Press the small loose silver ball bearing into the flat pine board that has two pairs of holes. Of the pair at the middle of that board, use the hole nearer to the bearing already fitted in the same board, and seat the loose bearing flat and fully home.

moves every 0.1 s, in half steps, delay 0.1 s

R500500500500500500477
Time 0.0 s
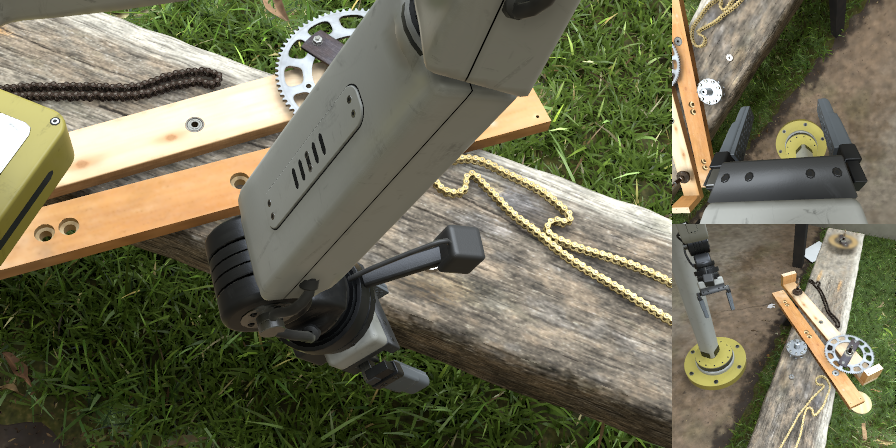C558 R524684342549585521536501407068

R502504504
R503512514499498499500
R507530528497494497500
R513546545494490495500
R517560559493488493500
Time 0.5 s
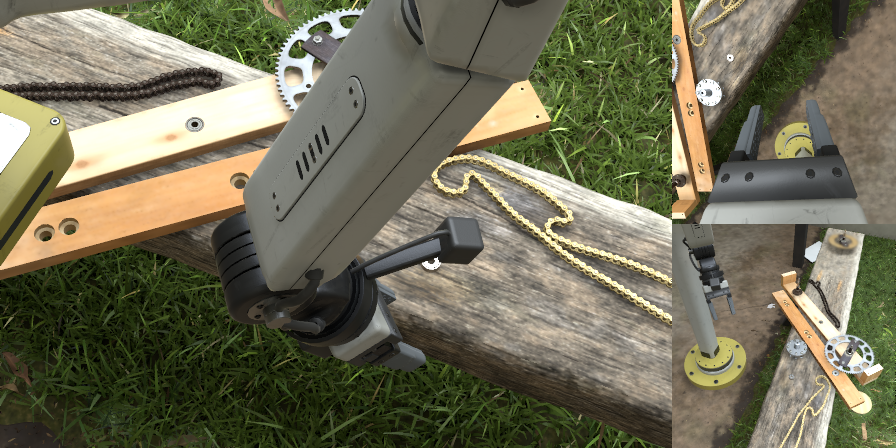C558 R525688346550584521539500408045

R520570570491488492500
R520574573493488493500
R522574574494490492500
R523574573495492493500
R522576574498496493500
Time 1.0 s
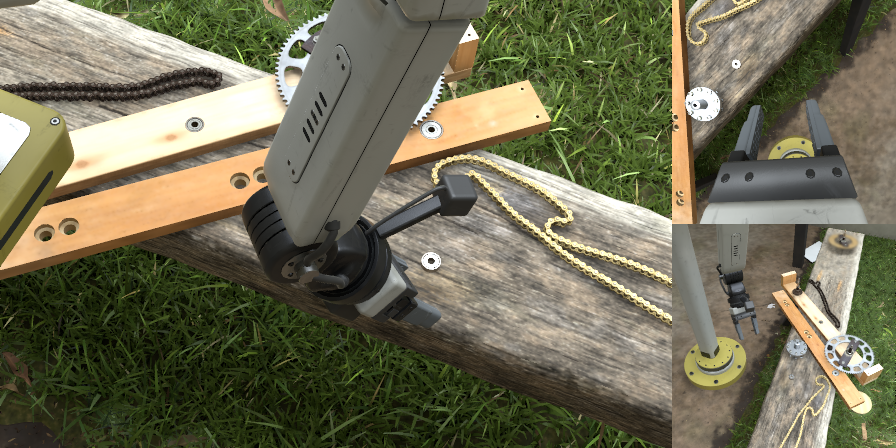C558 R531707364553582520548491413045

R520576573500498494500
R520574573500500494500
R522572571503504494500
R521572568506506497500
R518570563507510498500
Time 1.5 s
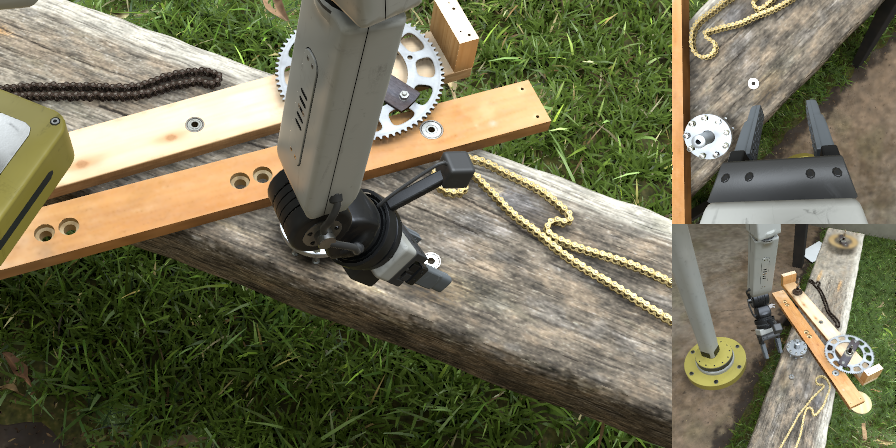C558 R536726383558579520547488412045

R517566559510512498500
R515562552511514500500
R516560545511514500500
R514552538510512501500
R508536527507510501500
